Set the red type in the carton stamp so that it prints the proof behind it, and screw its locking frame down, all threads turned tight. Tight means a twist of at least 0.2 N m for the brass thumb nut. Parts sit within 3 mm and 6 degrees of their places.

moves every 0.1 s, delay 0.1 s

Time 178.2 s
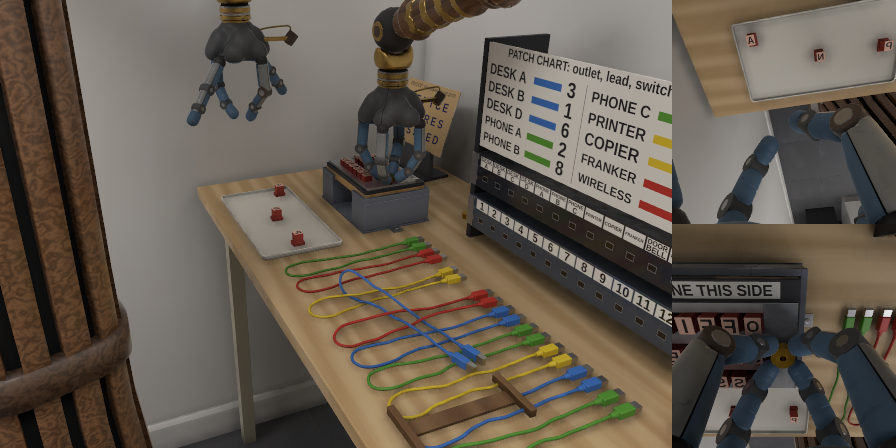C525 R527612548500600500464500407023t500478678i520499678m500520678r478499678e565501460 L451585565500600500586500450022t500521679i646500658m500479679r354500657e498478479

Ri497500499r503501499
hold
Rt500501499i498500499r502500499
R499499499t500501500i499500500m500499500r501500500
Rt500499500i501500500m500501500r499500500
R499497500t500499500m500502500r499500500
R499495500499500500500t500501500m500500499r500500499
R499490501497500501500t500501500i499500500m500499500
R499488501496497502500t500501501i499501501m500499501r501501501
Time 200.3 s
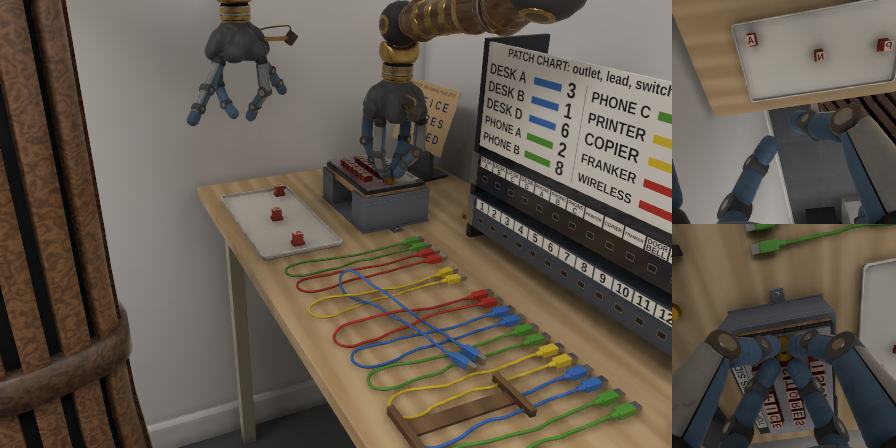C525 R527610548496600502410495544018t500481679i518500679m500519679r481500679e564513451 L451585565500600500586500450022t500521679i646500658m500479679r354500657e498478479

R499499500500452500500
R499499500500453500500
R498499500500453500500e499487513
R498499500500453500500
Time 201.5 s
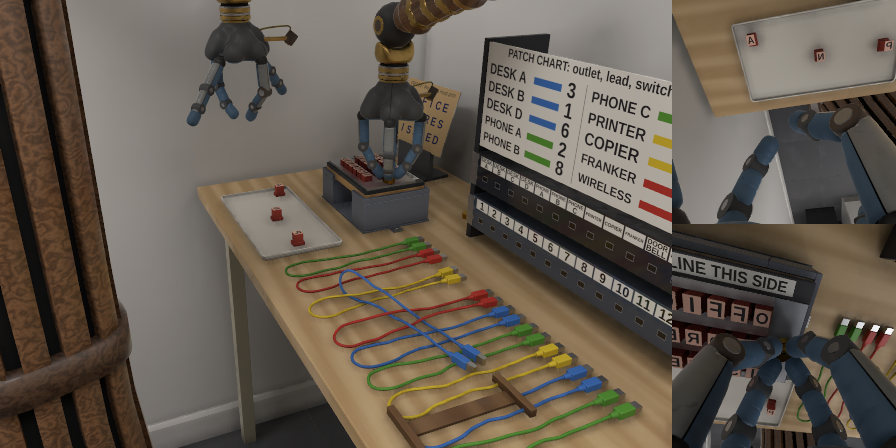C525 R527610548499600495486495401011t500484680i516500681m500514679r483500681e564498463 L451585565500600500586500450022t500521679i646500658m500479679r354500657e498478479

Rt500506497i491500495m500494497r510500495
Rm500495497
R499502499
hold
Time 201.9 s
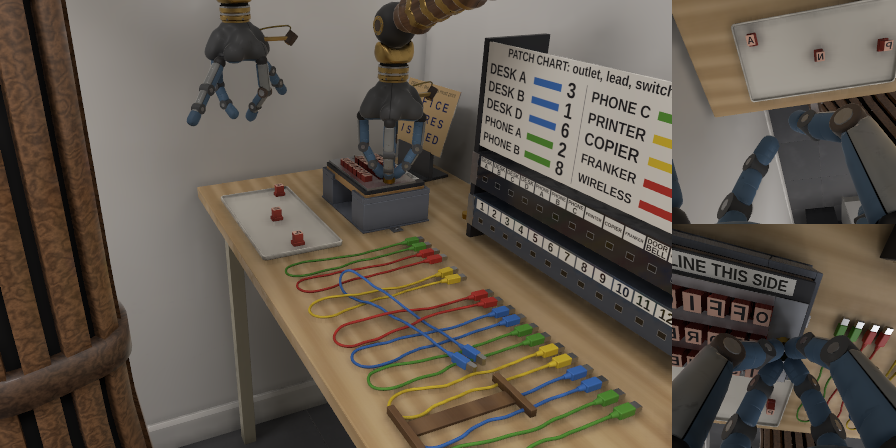C525 R527610548499600496486496401007t500486678i514500679m500513678r486500679e564498463 L451585565500600500586500450022t500521679i646500658m500479679r354500657e498478479

hold
R499503499500521500500
R499504499500542500500e499512495
R499504499499551500500e499513493
R499504499499551500500e498516492
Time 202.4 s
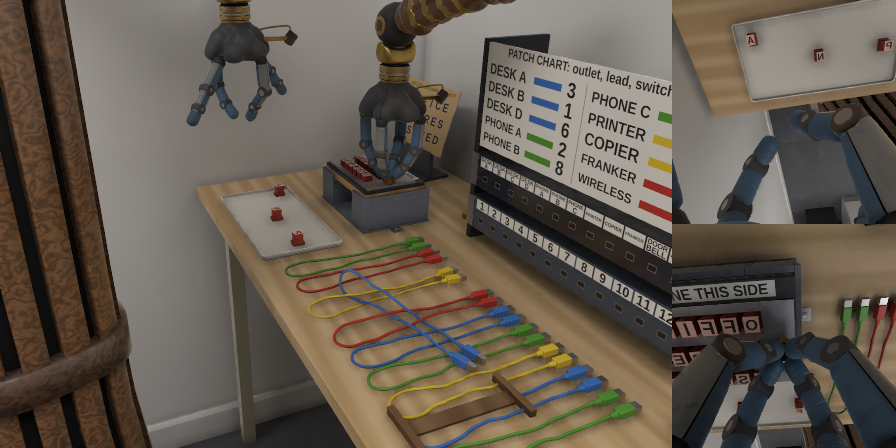C525 R527610548498600496450496414007t500487678i514500679m500513678r486501679e564500462 L451585565500600500586500450022t500521679i646500658m500479679r354500657e498478479

R499504498500550500500e498518492
R499504498500550500500e499516490
R499504498499549500500e498517491
R499504498499549500500e497517491
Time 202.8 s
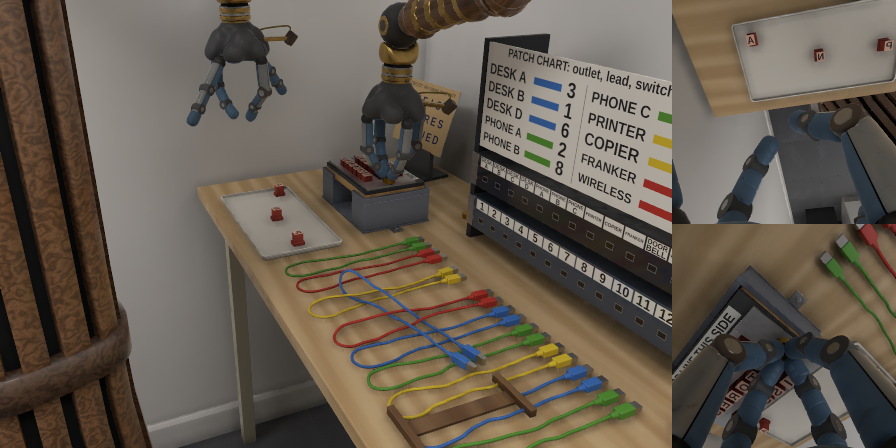C525 R527610548495600499405495471007t500487678i514500679m500513678r486501679e565505457 L451585565500600500586500450022t500521679i646500658m500479679r354500657e498478479

R499504498500549500500e497518490
R499504498500549500500e496519490
R499504498499549500500e494520492
R499504498499549500500e493520492
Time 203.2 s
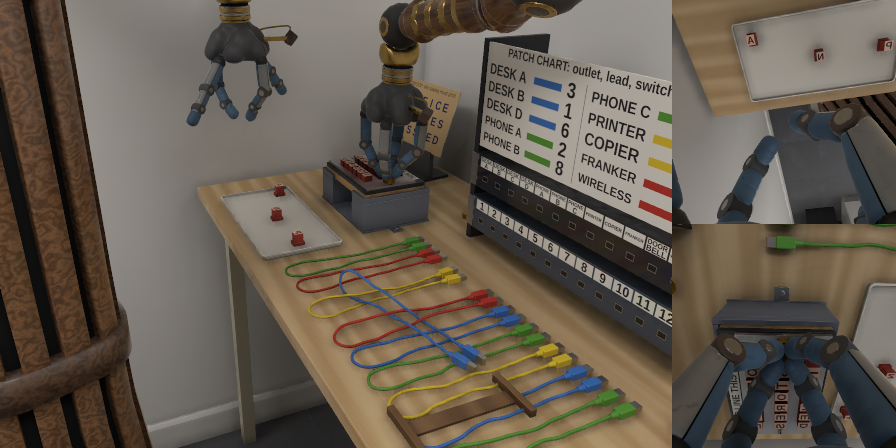C525 R527611548496600503413495549007t500487678i514500679m501513678r486502679e563514452 L451585565500600500586500450022t500521679i646500658m500479679r354500657e498478479

R499504498499549500500e493520493
R498504498499549500500e492521493
R498504498499549500500e490522494
R498504498499549500500e489522494
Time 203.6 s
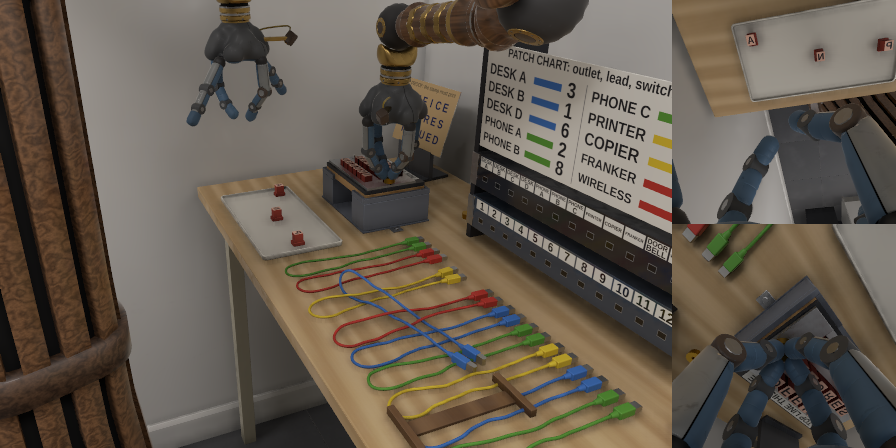C525 R527611548498600504467495594007t500487678i514500679m501514678r486502679e561522448 L451585565500600500586500450022t500521679i646500658m500479679r354500657e498478479

R498504498499550500500e487523495
R498504498500551500500e486523496
R498504498500551500500e484524497
R498504498499551500500e483524499
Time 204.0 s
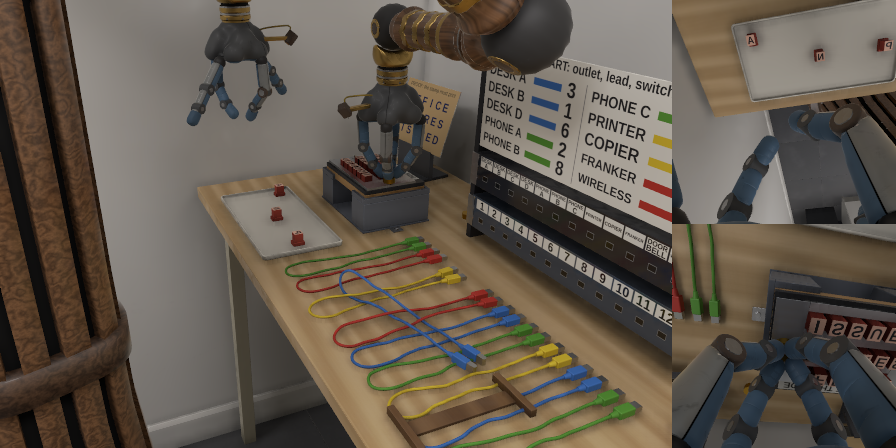C525 R527611548502600505531495595007t500487678i514500679m501514679r486502679e557528446 L451585565500600500586500450022t500521679i646500658m500479679r354500657e498478479

R498504498499552500500e481524500
R498504499500553500500e480524500
R499504499500554500500e479523501
R499504499500555500500e477523502
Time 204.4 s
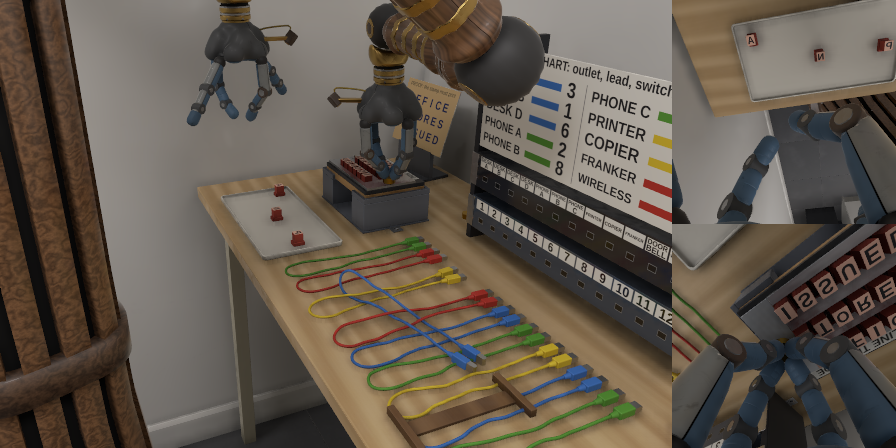C525 R527611548504600502588495546007t500488678i514500679m501514679r486502679e550538446 L451585565500600500586500450022t500521679i646500658m500479679r354500657e498478479

R498504499500556500500e476522503
R498504499500556500500e476521504
R499504499500556500500e476519504
R499504499500556500500e476518504
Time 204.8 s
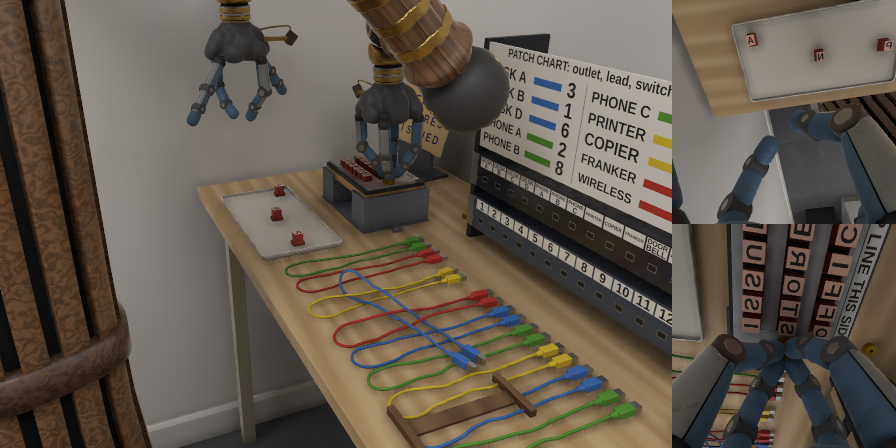C525 R527611548504600499594496467007t500487678i514500679m501514678r486502679e540547446 L451585565500600500586500450022t500521679i646500658m500479679r354500657e498478479

R498505498499542500500e482513503
R498505498499519499500
R498505498500505499500
hold
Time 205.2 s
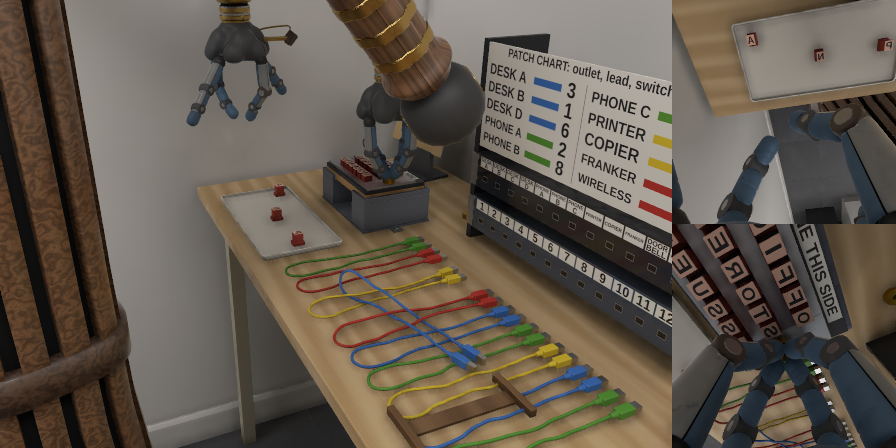C525 R527611548503600497569495428007t500487678i514500679m501513678r486502679e534552448 L451585565500600500586500450022t500521679i646500658m500479679r354500657e498478479

hold
R499503499t500502499i494500497m499496498r505498497
R498501499t500498500i499500498m499500499r501498498
R498499498499487500500t500495501i503500500m499504500r497498500
R498496498500465500500t500494501i504500500m499505500r496498500e515488499
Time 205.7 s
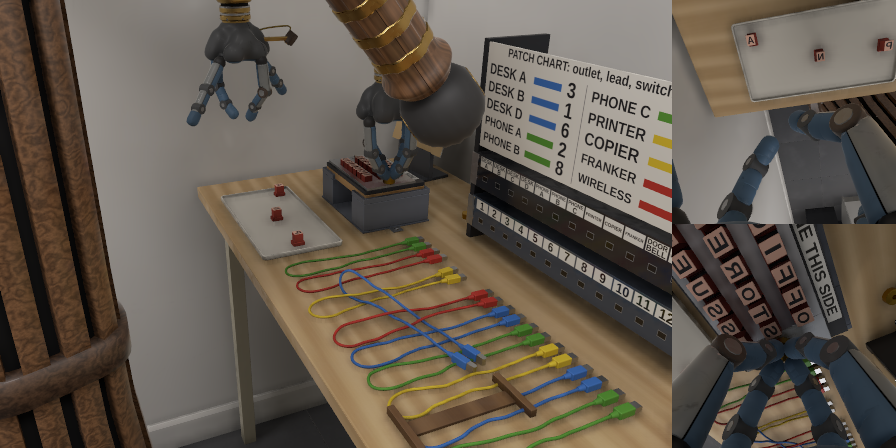C525 R527611548503600497569495427007t500487678i514500679m501513678r486502679e534552447 L451585565500600500586500450022t500521679i646500658m500479679r354500657e498478479

R499495499500451500500t500495501i504500500m500505501r495499501e522482498
R500497499500447500500e524480499
R499499499500447501500i501500500r499500500
R499499499500447501500e522479499
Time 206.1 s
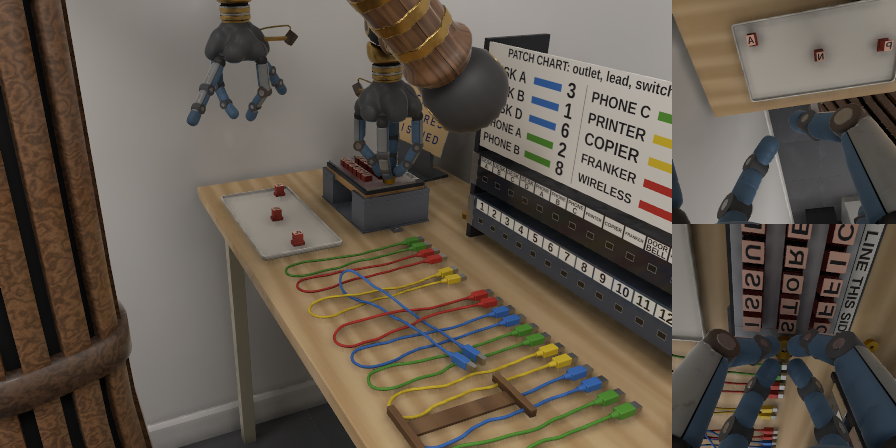C525 R527610548505600499599495484018t500481679i519500679m500518679r481500679e542546446 L451585565500600500586500450022t500521679i646500658m500479679r354500657e498478479

R500499499500448501500
R500499500499448500500e520477502
R499499500500449500500
R499499500500450501500e517477502
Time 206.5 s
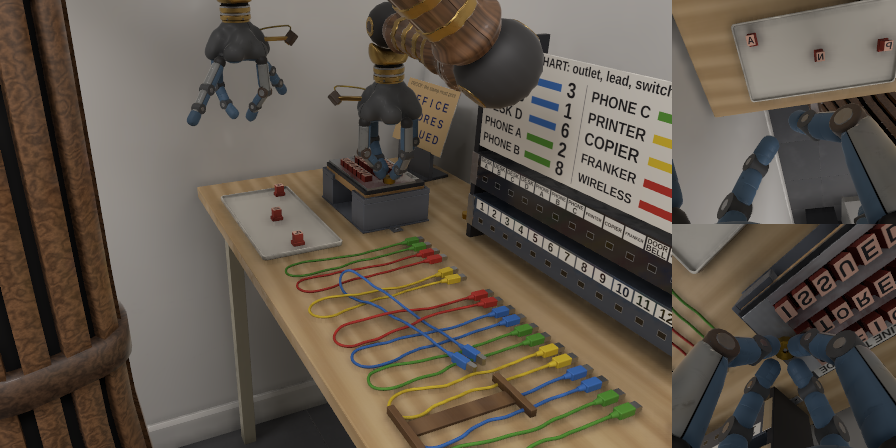C525 R527610548504600503580495560018t500481679i519500679m500519679r481500679e551537445 L451585565500600500586500450022t500521679i646500658m500479679r354500657e498478479

R499499499500450501500
R499499500500450500500
R499500500500451500500e512478507
R499501500499452500500
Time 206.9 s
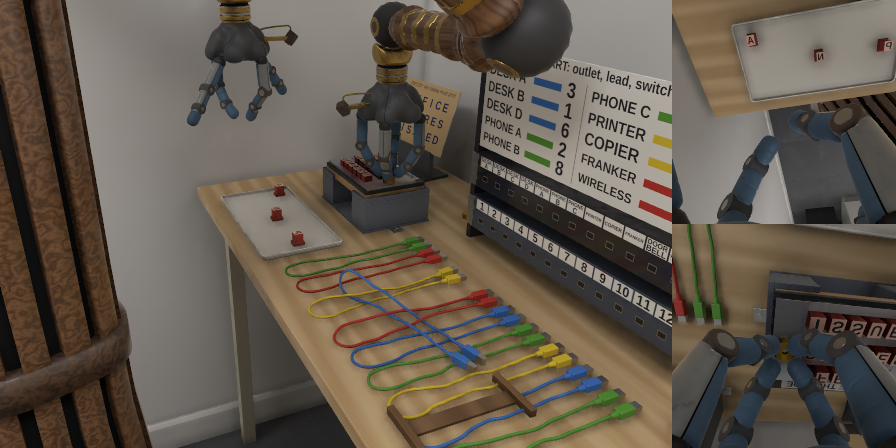C525 R527610548501600505516495599018t500481679i519500679m500519679r481500679e557528446 L451585565500600500586500450022t500521679i646500658m500479679r354500657e498478479

R499502500499452501500
R499503500500452501500e507482509
R500502500500453500500t500501500i499500500m500499500r501500500
R499501500500468500500t500505500i495500500m500495500r504501500
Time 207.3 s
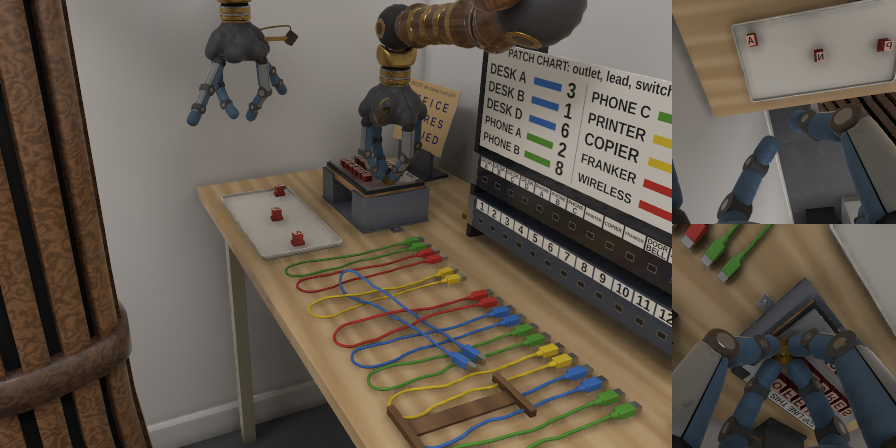C525 R527611548497600504446496584018t500481679i519500679m500519679r482499678e562519449 L451585565500600500586500450022t500521679i646500658m500479679r354500657e498478479

R498501500500487500500r499501500
Rt500501500i499500500m500495500
R498501499t500502499i497500498m501497498r503501499
Rt500505497i494500496m502494496r507500497
